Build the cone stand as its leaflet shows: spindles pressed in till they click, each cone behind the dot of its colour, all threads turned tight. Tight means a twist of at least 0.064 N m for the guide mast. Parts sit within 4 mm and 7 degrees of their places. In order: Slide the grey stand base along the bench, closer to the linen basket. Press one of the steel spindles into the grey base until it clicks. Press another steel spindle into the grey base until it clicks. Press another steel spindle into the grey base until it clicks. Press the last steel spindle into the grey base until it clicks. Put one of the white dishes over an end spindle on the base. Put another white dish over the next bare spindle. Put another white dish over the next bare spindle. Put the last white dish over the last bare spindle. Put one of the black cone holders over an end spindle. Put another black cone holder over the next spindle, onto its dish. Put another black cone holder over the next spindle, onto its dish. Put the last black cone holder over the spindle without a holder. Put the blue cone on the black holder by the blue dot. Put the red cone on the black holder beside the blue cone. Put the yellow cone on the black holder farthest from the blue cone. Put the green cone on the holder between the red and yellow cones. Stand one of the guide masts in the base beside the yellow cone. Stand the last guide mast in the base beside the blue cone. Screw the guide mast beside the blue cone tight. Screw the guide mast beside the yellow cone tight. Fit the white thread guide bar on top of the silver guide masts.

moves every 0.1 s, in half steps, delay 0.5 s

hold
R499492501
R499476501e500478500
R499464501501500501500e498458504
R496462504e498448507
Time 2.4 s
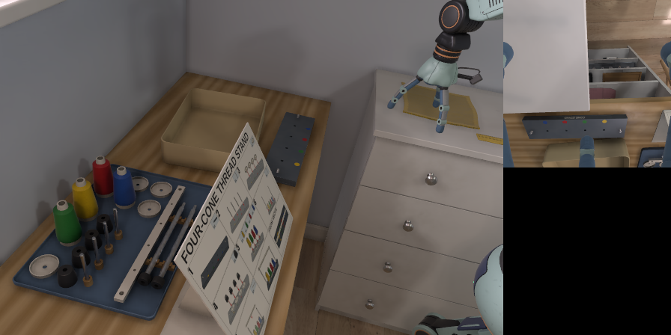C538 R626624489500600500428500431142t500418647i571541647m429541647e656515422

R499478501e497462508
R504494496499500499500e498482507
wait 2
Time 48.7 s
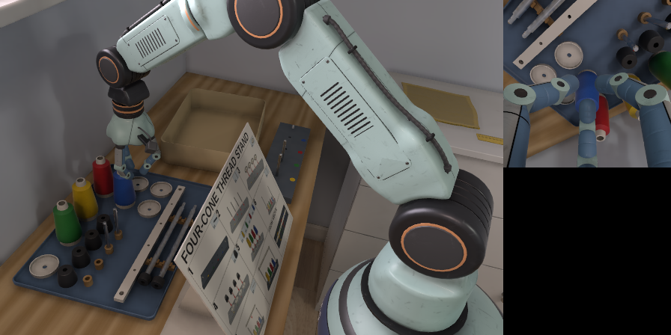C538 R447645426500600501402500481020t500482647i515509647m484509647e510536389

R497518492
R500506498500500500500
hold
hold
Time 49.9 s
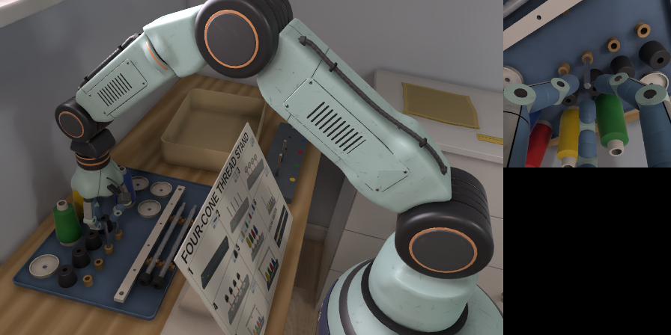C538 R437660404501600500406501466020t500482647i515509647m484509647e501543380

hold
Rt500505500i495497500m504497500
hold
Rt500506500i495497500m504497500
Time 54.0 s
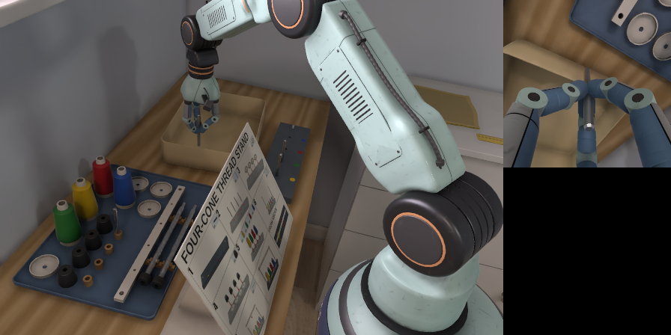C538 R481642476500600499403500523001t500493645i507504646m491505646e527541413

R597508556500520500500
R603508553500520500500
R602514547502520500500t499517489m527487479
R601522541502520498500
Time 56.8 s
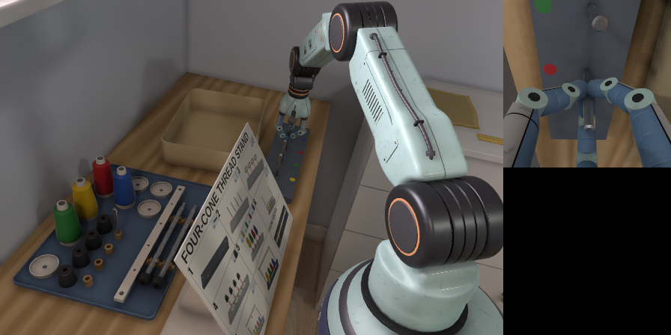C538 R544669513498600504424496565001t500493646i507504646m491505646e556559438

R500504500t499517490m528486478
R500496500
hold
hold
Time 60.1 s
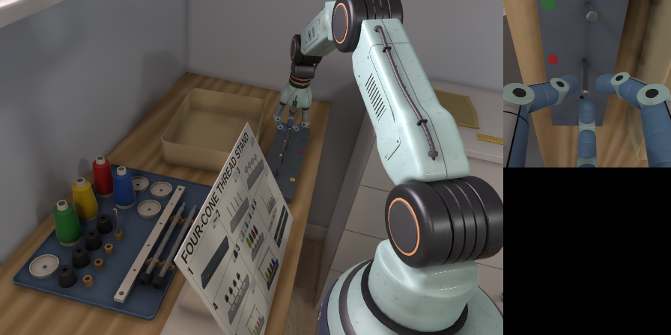C538 R543658513498600505423496564020t500482646i516509646m484509647e556554436

R396500451500480500500
R399502447500480500500
R402500442498480500500
R406500438498482498500
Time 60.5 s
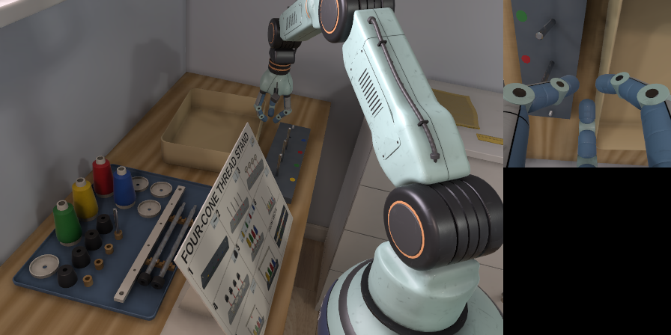C538 R525649507499600505417497555020t500482646i516509646m484509647e548548430

R409502433500482498500
R412502426500480500500
R415500424498480500500
R419500421498480500500
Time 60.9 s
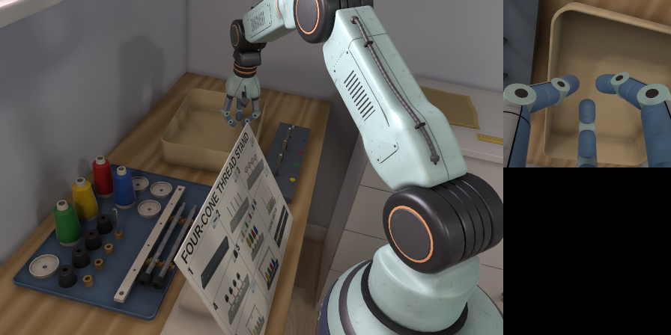C538 R502649496499600504409498542020t500482647i516509646m484509646e537546425

R422502416498480500500
R426502414498480500500
R429500409498480500500
R433500408500480500500
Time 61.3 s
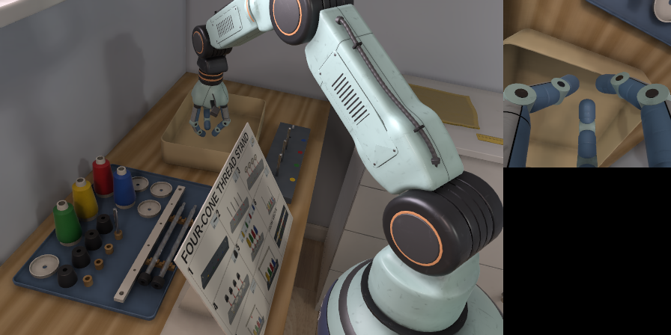C538 R482649480500600504404499528020t500482647i516509646m484509646e527545417

R438502405500480500500
R440502403498480500500
R442500401498478498500
R446500402498478498500
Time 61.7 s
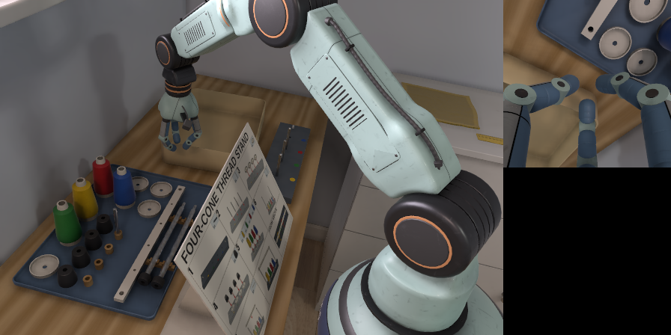C538 R465649462500600503401499513020t500482647i516509646m484509647e519543408

R450504401498480500500
R457510406498482500500
R466516423498484500500
R479524449500490500500
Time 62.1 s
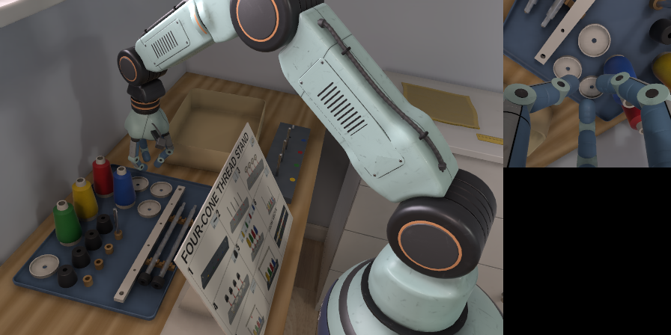C538 R452649441500600503400500497020t500482647i516509646m484509647e512540397

R489524473500496500500
R496514491498498500500
hold
hold
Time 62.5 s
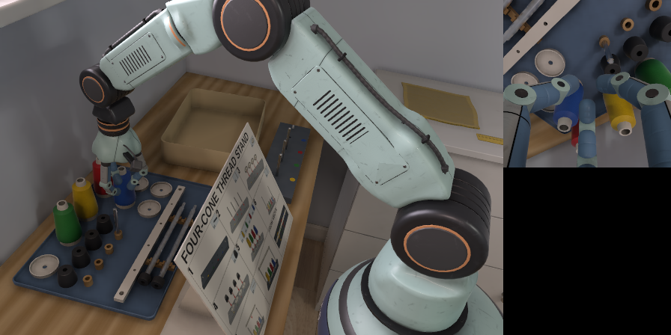C538 R442651420500600502402501482020t500482647i516509646m484509646e507540387

R500500500
R500508500
R500530500
R500550502
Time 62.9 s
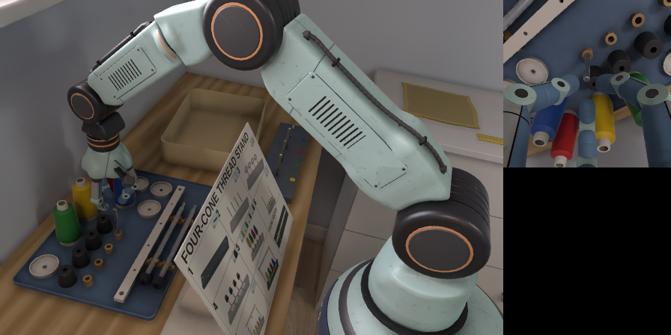C538 R439655414500600502402501479020t500482647i516509646m484509646e504542384

R500562502
R498556500
R500546500
R500530500
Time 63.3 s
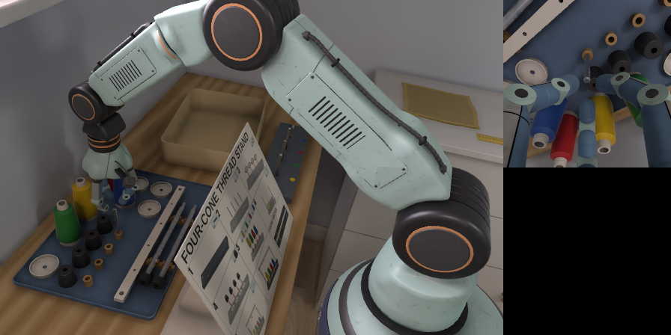C538 R439656414500600502402500479020t500482647i516509646m484509646e504542385

R500514500
hold
hold
Rt500506500i496498500m504498500
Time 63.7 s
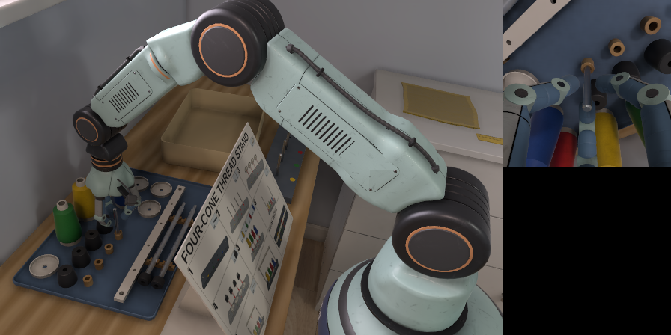C538 R439668415500600501402501479020t500482647i516509646m484509646e500549386

hold
Rt500506500i496498500m504497500
Rt500506500i496498500m504497500
Rt500506500i496498500m504497500
Rt500506500i496498500m505498500
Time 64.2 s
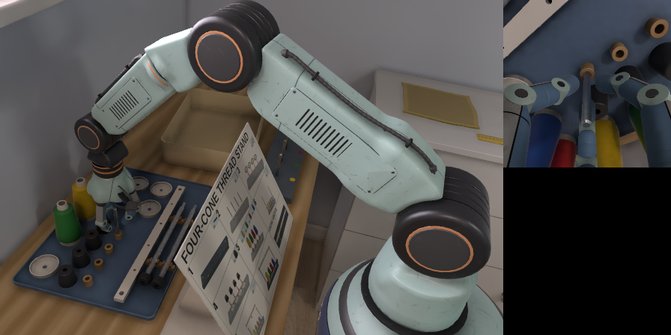C538 R439671415500600502402500479020t500482647i516509646m484509646e499551387

Rt500503500i496497500m505498500
Rt500507496i492495495m508495495
Rt500514491i482490488m518489488
Rt500521485i474485479m526485478
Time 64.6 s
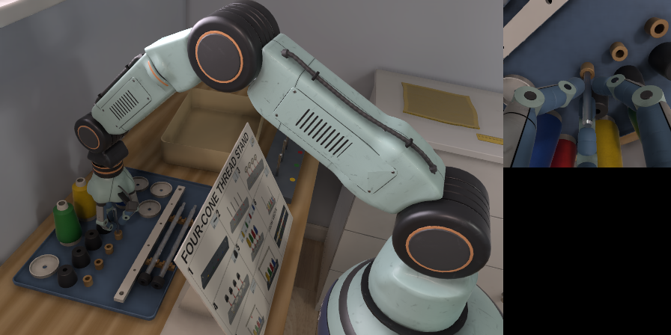C538 R439671415500600502402500479009t500489647i512507646m488507647e499551387

hold
hold
Rt500517489i478489483m523492484
hold
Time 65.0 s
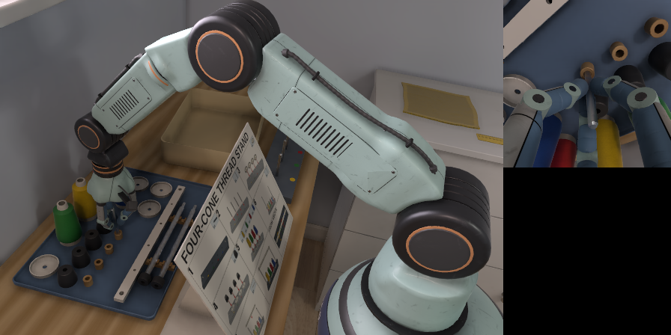C538 R439671415500600502402500479004t500493648i510506647m491505648e499551387

R496498501t500496502i503504502m500506502
R496490501m503504502
R496472501i502503502
R501450504
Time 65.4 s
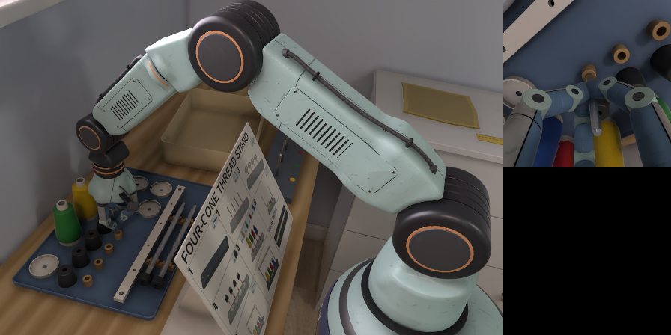C538 R440671415500600501402501479000t500497644i506502644m493499644e499551387

R509428517500502500500t500506497i491496495m510498494
R518420535500508500500t500514492i481490488m519492487
R518448533t500520487i473485479m527487478
R509482517i474487481m525488481
Ri478488483m524487481
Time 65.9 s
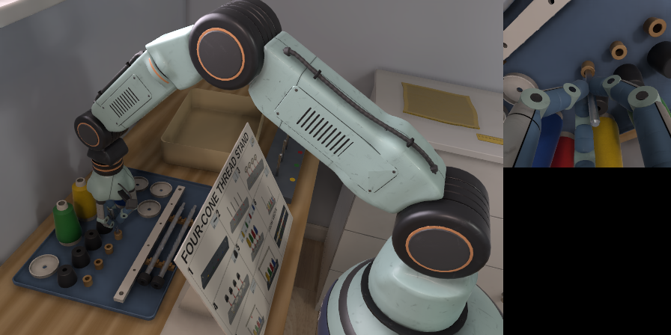C538 R439669415500600502402500479003t500493646i511505647m489502647e500550386

R498500500
R500500500
hold
hold
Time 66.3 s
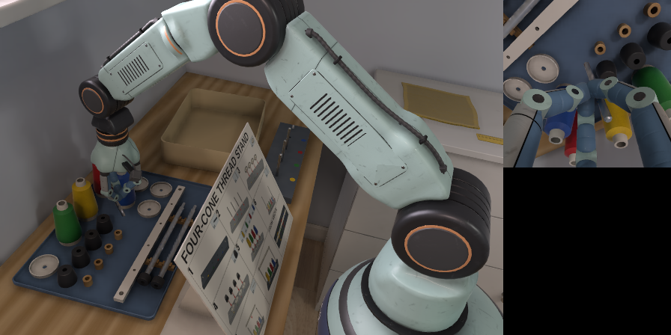C538 R442654420500600502402500482000t500497644i507503645m493503645e505541387

hold
R493492485500498500500t500515490i479488484m523487482
R487486472500494500500t500508494i486492489m515491488
R487498470t500494499i499500498m501500497
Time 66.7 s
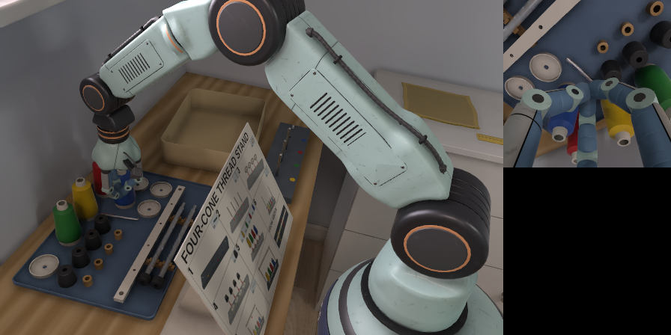C538 R442654421500600502402500482000t500497644i507504645m493504646e506541387

R490514477500496498500t500485502i509506502m491506501
R494514489t500484503i510507503m490508502
Rt500489503m491506503
R500500500i505502501m496503501
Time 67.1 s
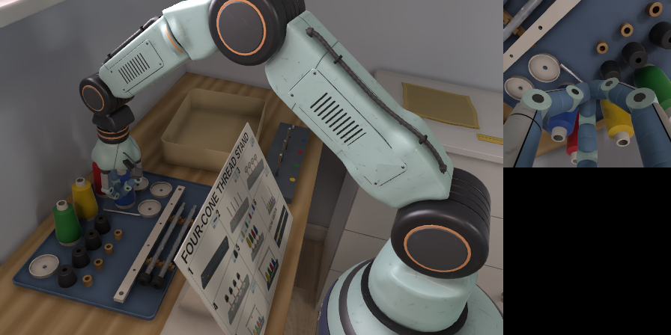C538 R442654420500600502402500482000t500497644i507504645m493504646e505541387

Ri501500500m499500500
R500504500
R498522500t500501500
R498544500
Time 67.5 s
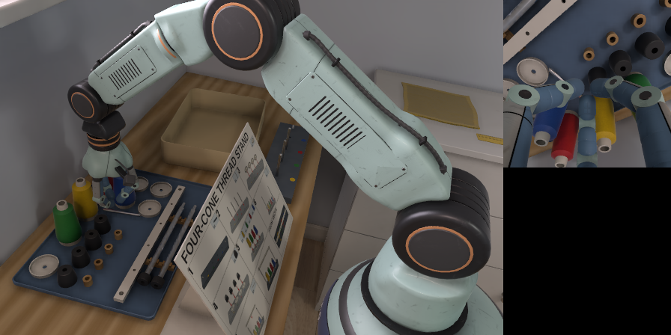C538 R440655415501600502402501478013t500485645i512508646m488508646e504542385

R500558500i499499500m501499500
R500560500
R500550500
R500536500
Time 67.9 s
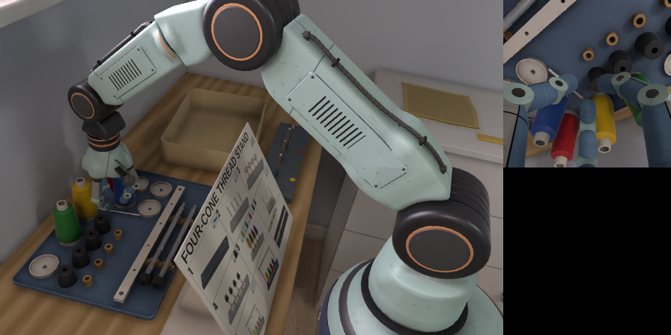C538 R440655415501600502402501479022t500481647i517510647m484510647e504542385

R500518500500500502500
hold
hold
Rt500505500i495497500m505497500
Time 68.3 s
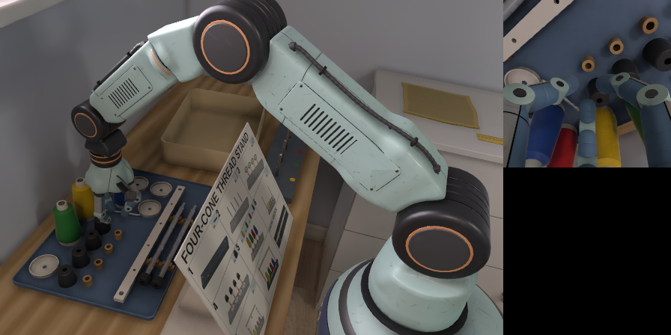C538 R439666415501600501402501479021t500482647i516510647m484510647e500549386

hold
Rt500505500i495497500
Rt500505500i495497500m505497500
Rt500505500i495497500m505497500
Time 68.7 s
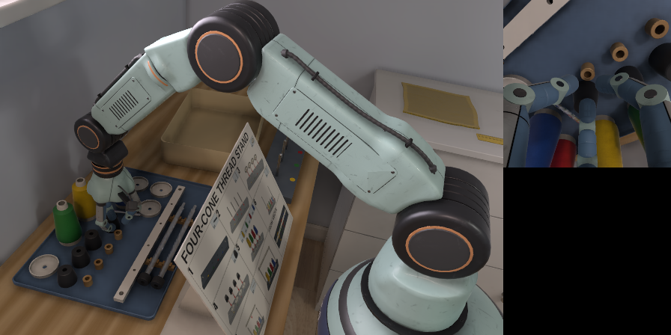C538 R439671415500600502402501479020t500482647i516509647m485509647e499551387

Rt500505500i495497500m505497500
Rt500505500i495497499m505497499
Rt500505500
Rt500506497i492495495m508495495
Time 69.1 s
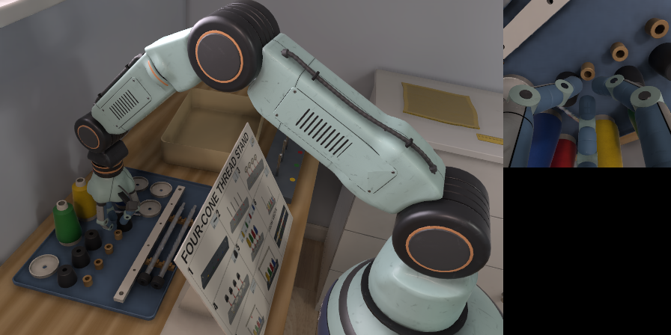C538 R439671415500600502402500479010t500486647i511507647m489507647e499551387

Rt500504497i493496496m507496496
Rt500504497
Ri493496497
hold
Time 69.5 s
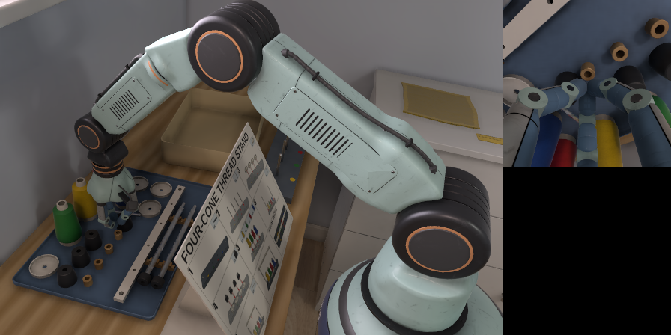C538 R439671415500600502402500479001t500491647i507504648m493504647e499551387

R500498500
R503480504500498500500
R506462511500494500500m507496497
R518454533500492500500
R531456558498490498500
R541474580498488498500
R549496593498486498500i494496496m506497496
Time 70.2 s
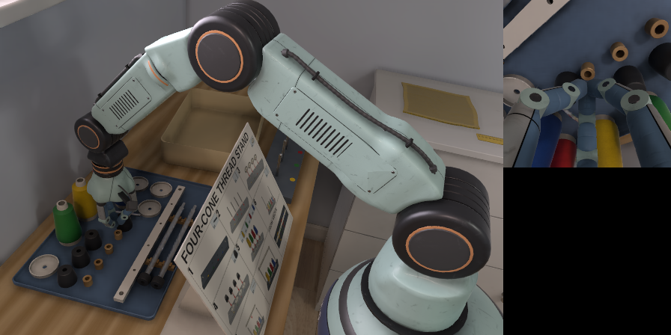C538 R439671415500600502402500479000t500492647i506503648m494504647e499551387

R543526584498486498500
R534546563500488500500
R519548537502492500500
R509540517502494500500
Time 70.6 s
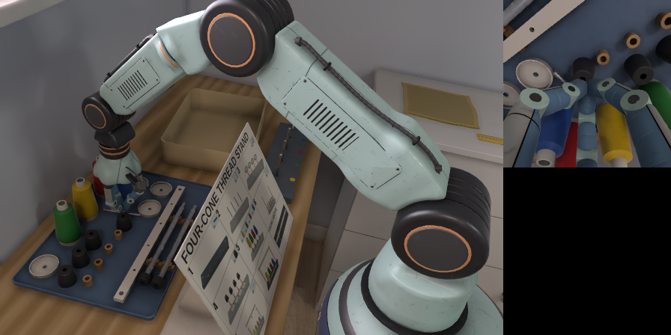C538 R443662422500600501404500473000t500492647i506503648m494503648e504546389

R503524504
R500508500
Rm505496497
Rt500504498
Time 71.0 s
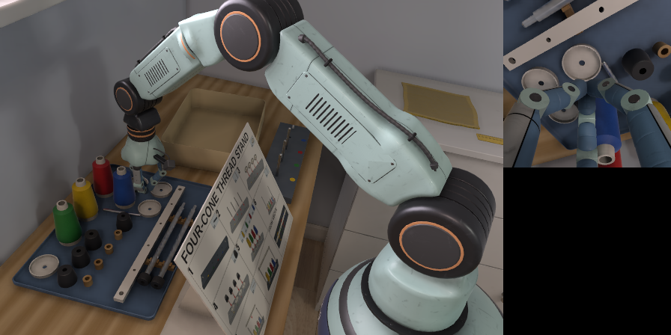C538 R452666439501600499407500463000t500492647i506503647m494503647e507550400

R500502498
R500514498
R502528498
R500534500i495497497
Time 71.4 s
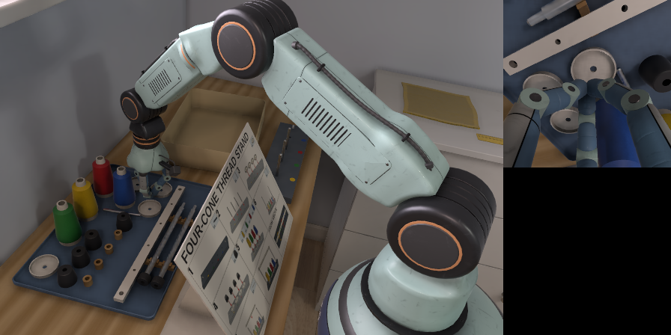C538 R453672441501600500408501461000t500492647i506503647m494503647e506553402

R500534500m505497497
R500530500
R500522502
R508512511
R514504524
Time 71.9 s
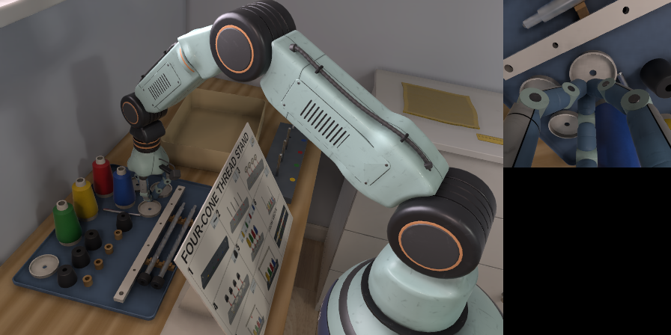C538 R453675441501600500408501461000t500492647i506503647m493503647e505555402

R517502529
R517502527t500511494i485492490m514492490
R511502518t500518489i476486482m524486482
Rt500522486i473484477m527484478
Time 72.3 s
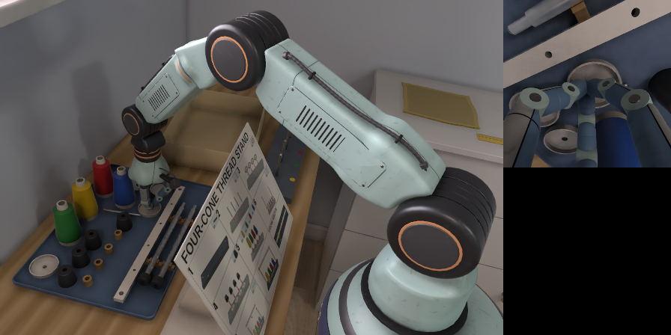C538 R453681441501600500408501461000t500492647i506503647m493503647e504559403

Rt500521487
Ri473485478
R500498500m527485479
R500480500
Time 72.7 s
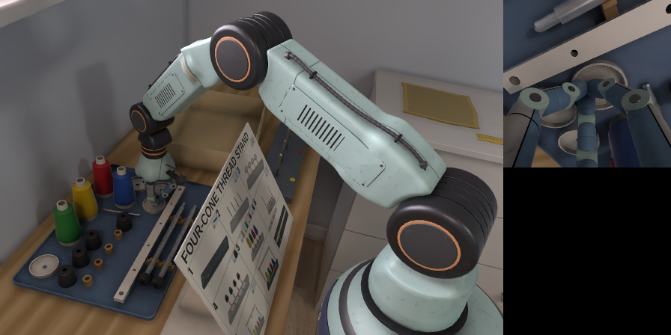C538 R456682446501600500408501461000t500493646i506503647m494503647e506560406

R500456500500498500500
R497432494500484502500m527485478
R492420489500468502500
R482422479500446502500
R473432472500430502500
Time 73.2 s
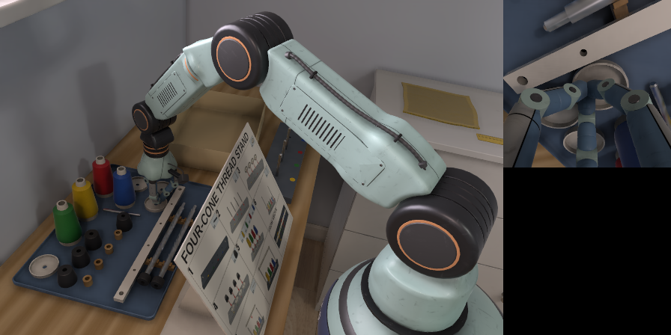C538 R457682447501600500408501461000t500494646i505503646m495503646e506560406

R467442465500424502500
R467448463503426504500t500515491i480488485m520488485
R469456463503434504500t500508495i488492492m512493492
R470462467502446502500t500502499i496497498m504497498
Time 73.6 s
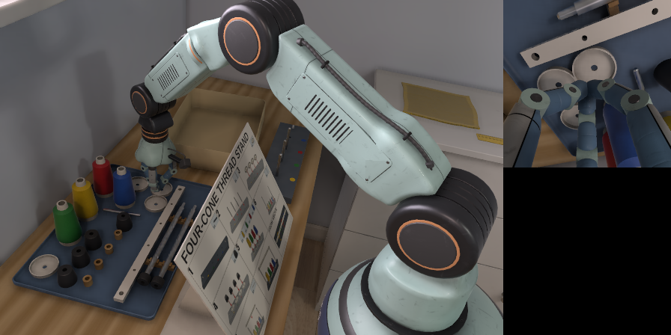C538 R456668446499600500413500450000t500494646i505503646m495503647e509551403

R475472472502462502500
R480478479500474502500t500503498i496497497m504498497
R490488488500486500500
hold
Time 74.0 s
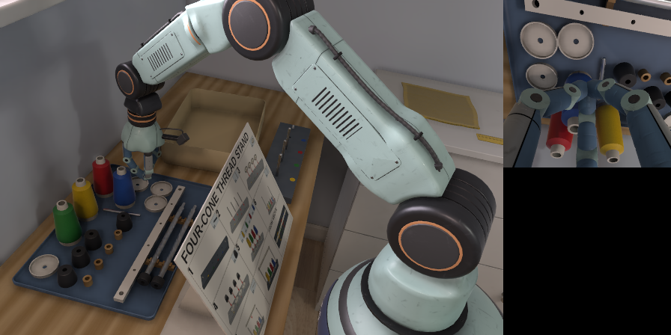C538 R450655439497600501452499412000t500494646i505503647m495503647e510543397

hold
hold
Rt500499500i499499499m501499499
Rt500481506i516509506m484509506
